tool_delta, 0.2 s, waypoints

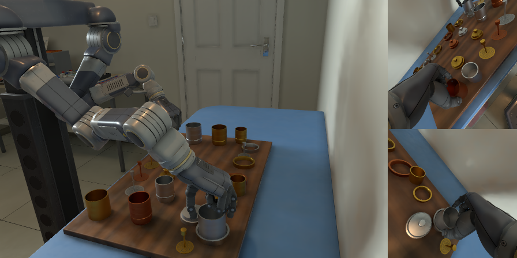R 21 388 508, 0 100 0, 100 0 -1, 42, tips 15 7 124, 15 84 125, 6 44 68, -10 41 61, -22 40 55. L -113 399 978, 0 100 0, -75 0 66, 31, tips 15 -14 125, 15 -77 126, 6 -44 74, -10 -40 66, -21 -39 60. Base. Camera 458, -2 36 93, 100 5 0

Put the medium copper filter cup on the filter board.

R502494483500500500505t500498500i500505500m500500504r500499503l500499503 L500500500500500500485t500495499i500506499m500500497r500500497l500500498 B500500500
